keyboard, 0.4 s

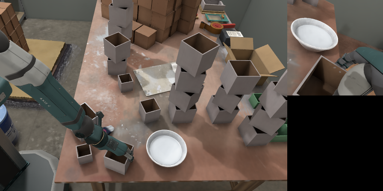R -36 830 421, 5 98 21, 92 3 -39, 96, tips 15 -12 123, 22 99 125, 4 100 125. Base. Camera 1709, 6 74 67, 100 -8 0

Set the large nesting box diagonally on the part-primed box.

> x1 thumb 0 -3 -2 index 0 6 -2 middle 0 8 -1
